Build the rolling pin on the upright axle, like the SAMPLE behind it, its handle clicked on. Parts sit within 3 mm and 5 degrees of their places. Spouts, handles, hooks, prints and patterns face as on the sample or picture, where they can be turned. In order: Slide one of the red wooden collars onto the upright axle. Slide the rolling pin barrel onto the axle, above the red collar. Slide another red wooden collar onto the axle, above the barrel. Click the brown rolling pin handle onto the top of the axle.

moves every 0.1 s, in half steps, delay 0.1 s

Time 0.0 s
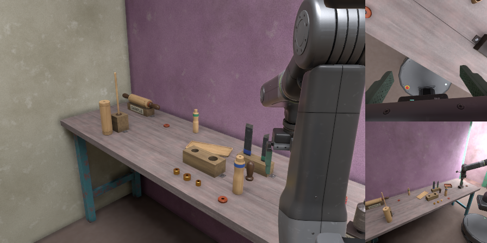C522 R577616442500600500599500488110e556511365

hold
B501501499
B502505497
B504511495
B506517492
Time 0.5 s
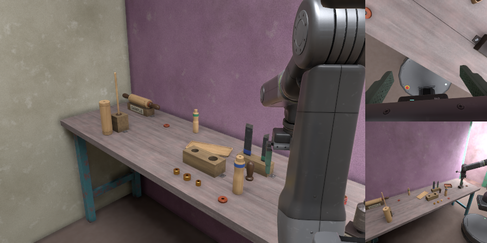C522 R576616442500600500599500487110e555511365

B508523489
R498500500 B509528486
B511532484
B513537482
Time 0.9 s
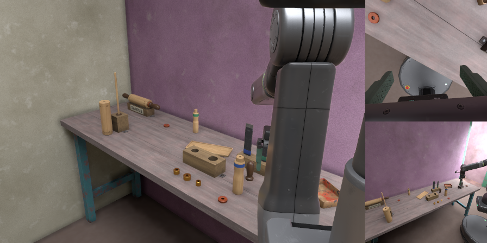C522 R570616446500600500599500483110e547511370

B516541480
B517546477
B519550475
B520553473
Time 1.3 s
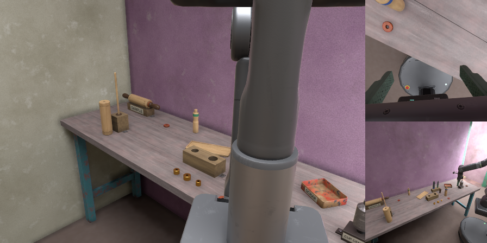C522 R560616454500600500597500477110e533511379

B521556472
B522559470
B524562469
B525565468
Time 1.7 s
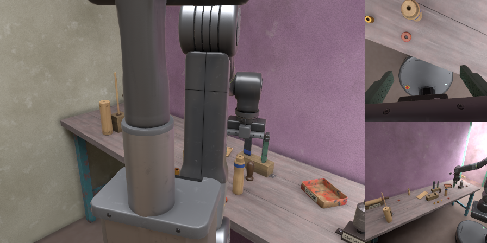C522 R546616466500600500595500469110e514511393

B525566467
B525567466
B526568465
B526569465
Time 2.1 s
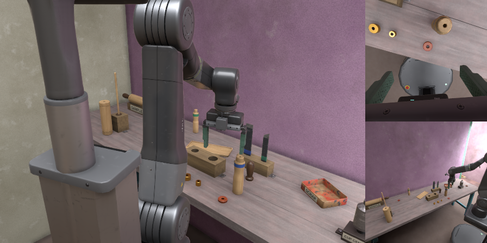C522 R533616481500600500591500459110e493511411

B526569466
B526569466
B526568466
B525566466
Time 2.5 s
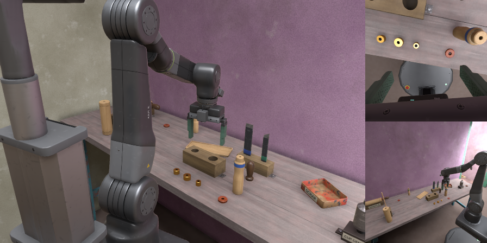C522 R520616498500600500586500450110e473511433

B525564468
B524562469
B523560470
B521557471
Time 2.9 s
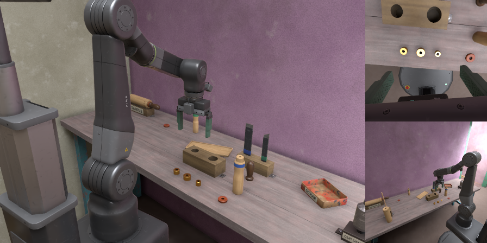C522 R510616516500600500581500442110e457511455

B520554473
B519551475
B517547477
B515542479
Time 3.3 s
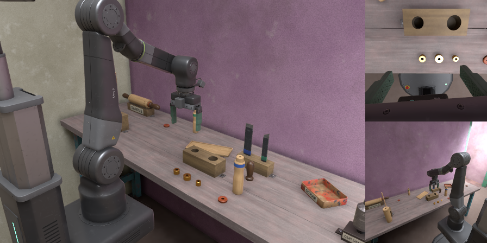C522 R503616530500600500576500435110e445511475

B514537481
B512533483
B510528486
B508523489
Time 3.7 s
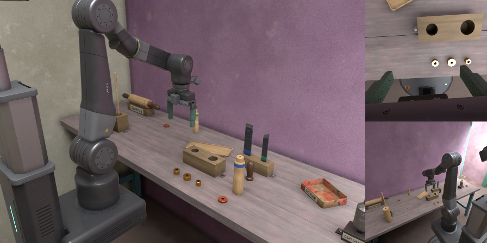C522 R499616541500600500572500431110e437511490

B506517491
B504512494
B502507497
hold
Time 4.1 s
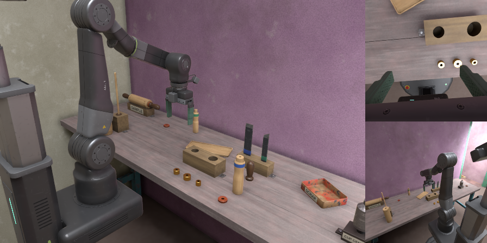C522 R497616545500600500571500429110e434511497

hold
hold
hold
hold
R505498488501508504500
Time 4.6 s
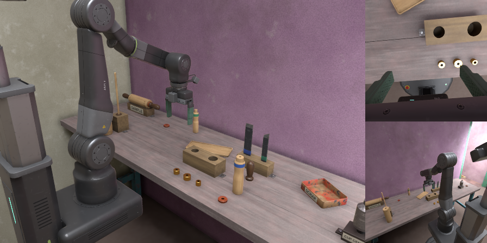C522 R497616545500600500571500429110e434511497

R512496474501516507500
R520496462501524513500
R522496455502528517500
R526494451502532517500
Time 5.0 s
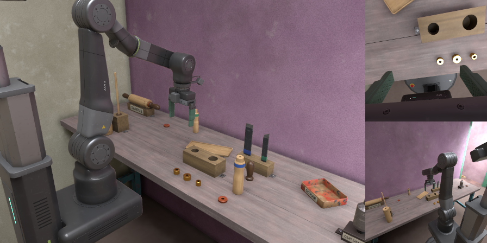C522 R499616541496600501565503424110e435511497

R526494448502532517500
R525494449500532518500
R526494451500532518460
R526494451502532517460
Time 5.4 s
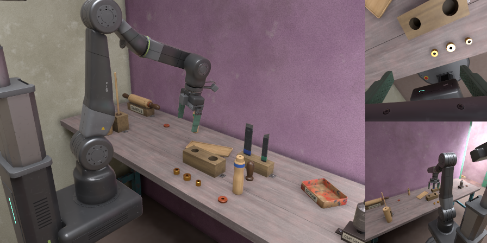C522 R505615529481598505541513410110e441512497

R525494449502534517460
R526492451499534517473
R527492452499532517500
R525494452502532517500
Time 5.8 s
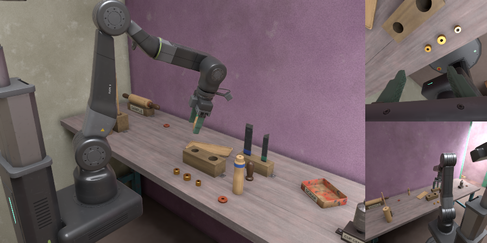C522 R512613519471595512515517403068e448513496

R526494451502532517500
R526492451502532517500
R527492452502532517500
R527492452500532518500
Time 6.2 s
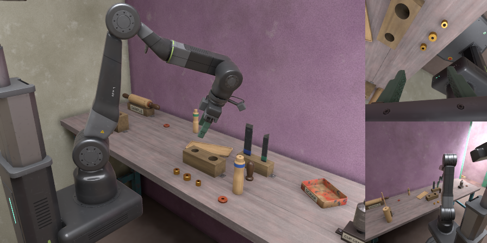C522 R518612508463590522488519403068e457515493

R526494454500532518500
R526494454502532517500
R526492454502532517500
R527492452502532517500
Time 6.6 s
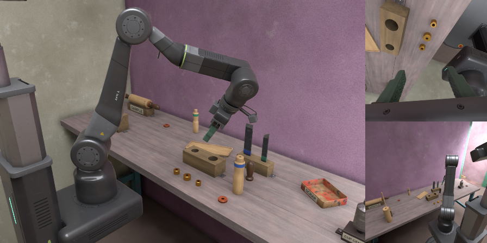C522 R524611498457584533462516409068e466519488

R529492454502532517500
R529492454502534517500
R527494455500534518500
R524498458500532518500
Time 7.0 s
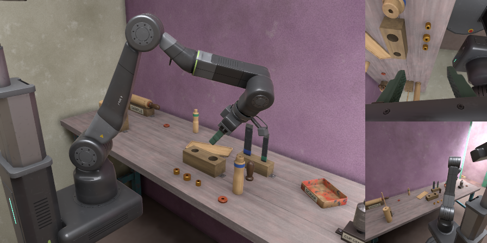C522 R531609487456578545439511422068e475523482

R525504462502530517500
R522520465502528514500
R519540467501522510500
R513570478500512506500
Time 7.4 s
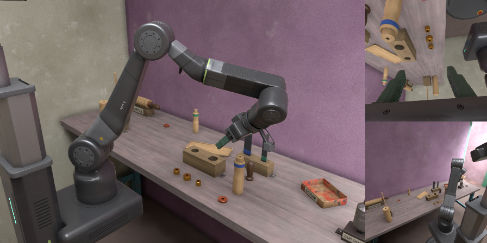C522 R537611478458572556421502438068e482528475

R505594490
R500606497
R499606498
R498602501
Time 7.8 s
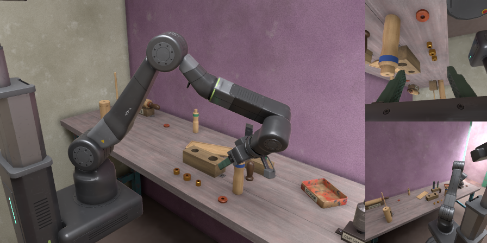C522 R539630475459570558418500442068e492535471

R498592501
R498568501
R497544500
R497522500
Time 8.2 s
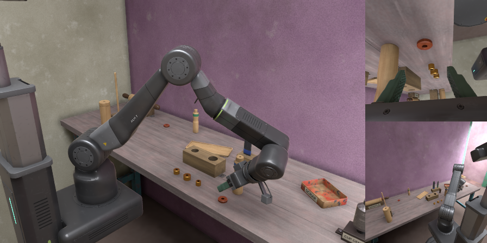C522 R539649475459570558418500442068e501544469

hold
hold
hold
hold
hold
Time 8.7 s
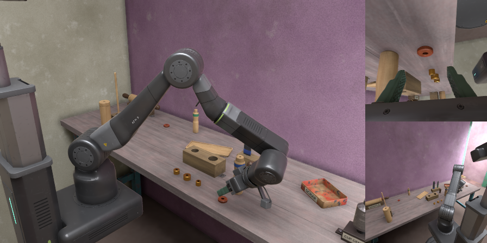C522 R539652475459571558418500442068e502545469

R496496501
hold
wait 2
R491516511500500500488
R484532522
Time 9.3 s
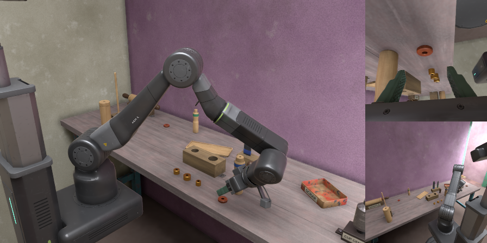C522 R539652475459571558418500442068e501545469

R481544527
R483546526
R488540516
R494530505
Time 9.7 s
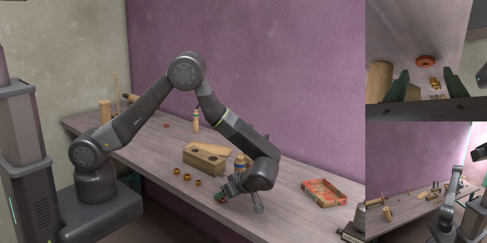C522 R535662481459571558418500442056e504548471

R497516500
hold
hold
R497498500500500500460
R497498500500500500460
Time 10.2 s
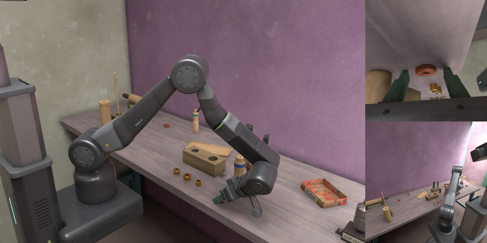C522 R535665481459571558418500442056e506550471

R497498500500500500460
hold
R500498500500500500460
R500498500500500500467
hold
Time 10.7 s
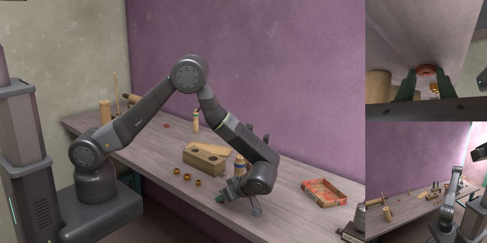C522 R535665481459571558418500442032e506550471

hold
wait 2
R490474495
R482444492
R475418495
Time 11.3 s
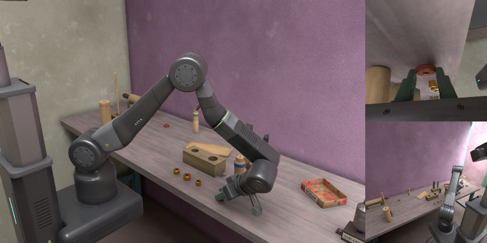C522 R534661480459571558418500442032e505548471

R467404505
R459400523
R453404538
R450412549500492500500
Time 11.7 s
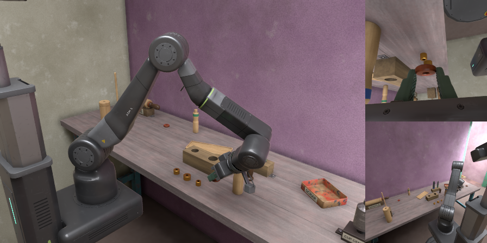C522 R527641483460571558418500443032e491535473

R448418556501484502500
R447426567501482502500
R447434573500482500500
R446438578500484500500
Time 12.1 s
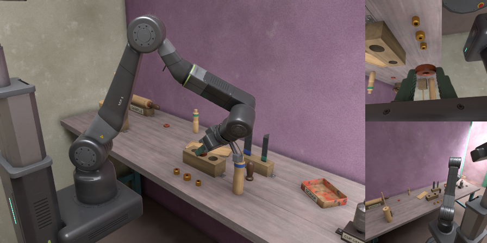C522 R515624496453571553425500434032e475523482

R449442581503486500500
R449448584503486500500
R449450584500486500500
R447450586500488500500
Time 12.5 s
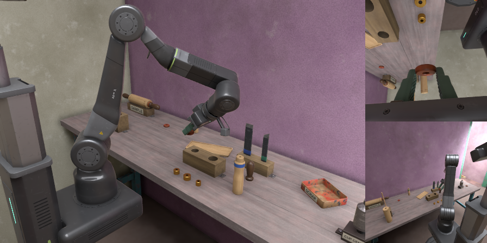C522 R504612514448571547433500426032e461516489

R447450586501488502500
R448452587501488502500
R448454587501488502500
R447454588502488499500
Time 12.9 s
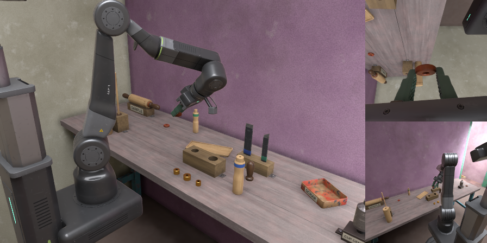C522 R493602533443571542440500420032e448513494

R447456588502486499500
R447458588501486502500
R447462588501488502500
R445464590501488502500
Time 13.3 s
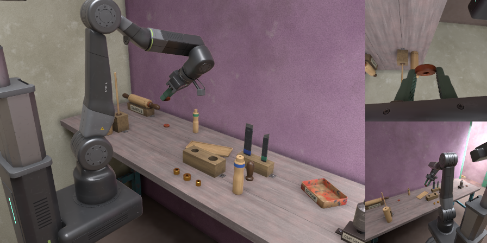C522 R481592552439571536449500414032e440511496

R444466591503488500500
R444470591502486499500
R444472591500486500500
R445476593501488502500
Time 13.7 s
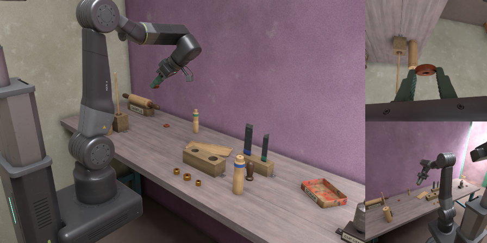C522 R469585571436571529459500409032e437511499

R444478594501488502500
R442480592501488502500
R442484592501488502500
R441486591502488499500
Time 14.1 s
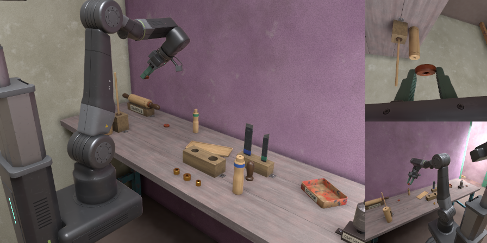C522 R456581591433571523468500405032e438513507

R440488592502486499500
R440490592501486502500
R441494591501488502500
R440496589501488502500
